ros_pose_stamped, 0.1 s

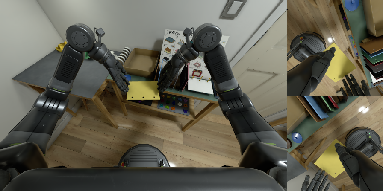R 426 -34 1060, 1 96 -29, 0 -29 -96, 28, tips 55 104 74, 27 141 101, 4 153 102, -17 145 97, -40 122 85. L 426 33 1059, -1 -96 -29, 0 -29 96, 29, tips 56 -104 74, 26 -141 100, 4 -155 100, -18 -145 97, -40 -123 85. Base. Head 0 52. Camera 95 0 1354, 58 0 -82, 0 -100 0
right_pose: {position: {x: 0.4260, y: -0.0336, z: 1.0601}, orientation: {x: -0.802, y: 0.002, z: -0.003, w: 0.597}}
right_gripper: {position: 0.0281}
right_thumb: {thumb_x: 0.0553, thumb_y: 0.1037, thumb_z: 0.0745}
right_index: {index_x: 0.0266, index_y: 0.1406, index_z: 0.1006}
right_middle: {middle_x: 0.0041, middle_y: 0.1530, middle_z: 0.1024}
right_ring: {ring_x: -0.0175, ring_y: 0.1450, ring_z: 0.0973}
right_little: {little_x: -0.0398, little_y: 0.1224, little_z: 0.0853}
left_pose: {position: {x: 0.4258, y: 0.0333, z: 1.0589}, orientation: {x: 0.803, y: -0.003, z: -0.003, w: 0.596}}
left_gripper: {position: 0.0292}
left_thumb: {thumb_x: 0.0556, thumb_y: -0.1038, thumb_z: 0.0744}
left_index: {index_x: 0.0262, index_y: -0.1411, index_z: 0.1001}
left_middle: {middle_x: 0.0042, middle_y: -0.1550, middle_z: 0.1001}
left_ring: {ring_x: -0.0178, ring_y: -0.1448, ring_z: 0.0970}
left_little: {little_x: -0.0399, little_y: -0.1225, little_z: 0.0847}
base: {forward: 0.0000, left: 0.0000, turn_left: 0.000}
head: {pan: -0.002, tilt: 0.899}

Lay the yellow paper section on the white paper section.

right_pose: {position: {x: 0.4275, y: -0.0284, z: 1.0826}, orientation: {x: -0.789, y: 0.001, z: -0.004, w: 0.614}}
right_gripper: {position: 0.0134}
right_index: {index_x: 0.0263, index_y: 0.1435, index_z: 0.0969}
right_middle: {middle_x: 0.0043, middle_y: 0.1347, middle_z: 0.1183}
right_ring: {ring_x: -0.0182, ring_y: 0.1450, ring_z: 0.0973}
left_pose: {position: {x: 0.4278, y: 0.0276, z: 1.0820}, orientation: {x: 0.790, y: -0.003, z: -0.002, w: 0.613}}
left_gripper: {position: 0.0142}
left_thumb: {thumb_x: 0.0556, thumb_y: -0.1039, thumb_z: 0.0744}
left_index: {index_x: 0.0267, index_y: -0.1441, index_z: 0.0958}
left_middle: {middle_x: 0.0042, middle_y: -0.1367, middle_z: 0.1174}
left_ring: {ring_x: -0.0179, ring_y: -0.1449, ring_z: 0.0969}
